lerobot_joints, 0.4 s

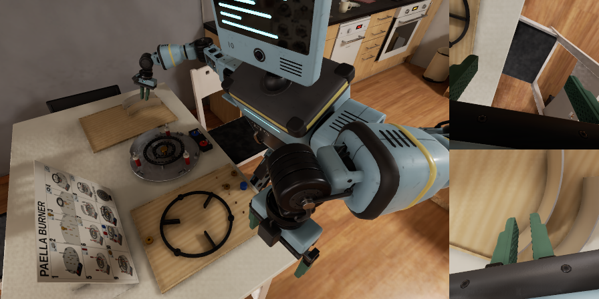R joints 115 108 -95 78 99 -64 107, 303 -773 91, 28 -7 -96, 62 -75 24, 17. L joints 7 134 37 99 130 -88 32, 465 336 354, 0 0 -100, 0 100 0, 110. Torso joints 355. Base. Camera 666 440 815, -44 -57 -70, -79 62 -1
{"right_j1.pos": 115.5, "right_j2.pos": 107.9, "right_j3.pos": -95.4, "right_j4.pos": 77.7, "right_j5.pos": 98.9, "right_j6.pos": -63.9, "right_j7.pos": 107.0, "right_grip.pos": 15, "left_j1.pos": 7.4, "left_j2.pos": 134.0, "left_j3.pos": 36.7, "left_j4.pos": 99.4, "left_j5.pos": 130.0, "left_j6.pos": -88.4, "left_j7.pos": 32.0, "left_grip.pos": 100, "t1.pos": 355.5, "forward.pos": 0.0, "left.pos": 0.0, "turn_left.pos": 0.0}

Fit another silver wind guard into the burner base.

{"right_j1.pos": 114.1, "right_j2.pos": 105.6, "right_j3.pos": -96.8, "right_j4.pos": 62.0, "right_j5.pos": 106.9, "right_j6.pos": -62.2, "right_j7.pos": 129.3, "right_grip.pos": 18, "left_j1.pos": 7.4, "left_j2.pos": 134.1, "left_j3.pos": 36.7, "left_j4.pos": 99.4, "left_j5.pos": 130.0, "left_j6.pos": -88.4, "left_j7.pos": 32.0, "left_grip.pos": 100, "t1.pos": 355.5, "forward.pos": 0.0, "left.pos": 0.0, "turn_left.pos": 0.0}
